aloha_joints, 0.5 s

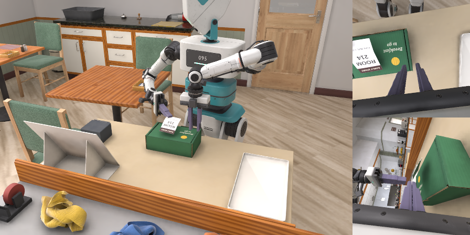R joints -19 48 -18 131 101 -19 23, 372 -64 135, 53 84 -11, -6 -9 -99, 0. L joints 119 27 -121 105 -68 69 80, 430 116 149, 0 0 -100, -22 98 0, 26. Torso joints 337. Base. Camera 1542 728 845, -75 -48 -45, -54 84 -1
[2.080, 0.474, -2.112, 1.841, -1.187, 1.202, 1.388, 0.21, -0.326, 0.840, -0.322, 2.288, 1.767, -0.329, 0.395, 0.00, 0.337, 0.000, 0.000, 0.000]

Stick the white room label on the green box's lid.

[1.948, 0.143, -2.065, 1.534, -1.151, 1.179, 1.432, 0.21, -0.384, 0.682, -0.269, 2.176, 1.902, -0.457, 0.128, 0.00, 0.337, 0.000, 0.000, 0.000]
